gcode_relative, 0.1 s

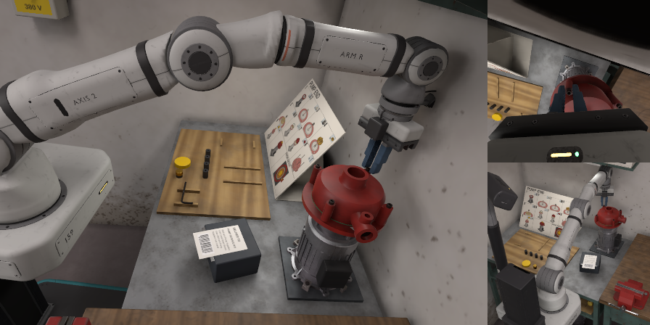R 788 110 291, 0 0 -100, 47 -88 0, 13. Base. Camera 507 -429 637, 1 82 -58, 99 7 11

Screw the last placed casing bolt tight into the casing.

G91 G1 X-0.7 Y1.3 Z0.1 A0.0 B0.0 C11.2 S13.5
